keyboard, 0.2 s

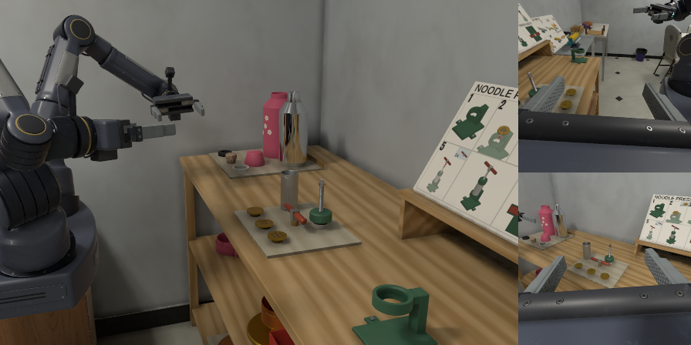R -203 197 908, 68 7 73, 73 -13 -67, 110. L -219 261 1396, 37 12 -92, -93 6 -36, 110. Base. Camera 546, 0 30 96, 100 0 0

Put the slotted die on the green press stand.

R> d1 s1 L> d1 s1 B 17 -26 4.2
